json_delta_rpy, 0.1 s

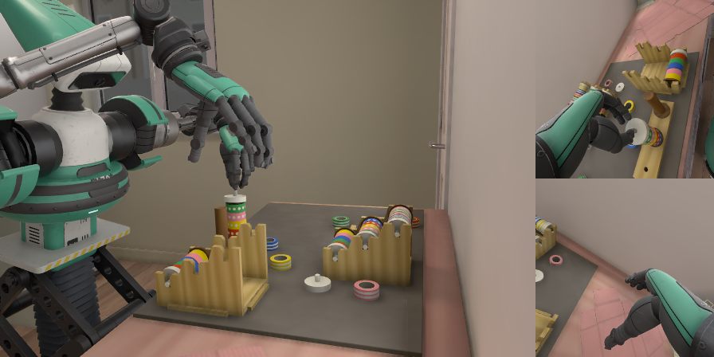R 553 -184 1159, 0 0 -100, 100 0 0, 96, tips 15 -12 123, 21 106 124, 4 106 125, -13 107 122, -28 104 102. L 358 187 1031, -1 0 -100, -80 60 1, 16, tips 16 -33 123, 23 -64 125, 6 -64 124, -10 -40 65, -21 -40 59. Base. Camera 878 -763 1260, -41 89 -20, 91 41 -4

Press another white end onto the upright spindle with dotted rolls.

{"left": {"grip": 0.25}}
